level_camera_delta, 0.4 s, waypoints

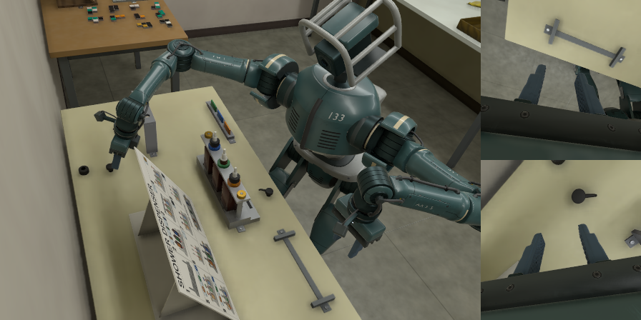R -303 889 892, -28 96 4, 10 -1 100, 50. L 321 765 531, -1 100 0, -51 0 86, 44. Base. Camera 995, 6 69 72, 100 -9 0

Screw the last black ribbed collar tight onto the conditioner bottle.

R365549533500502511500 L500500500 B500500500
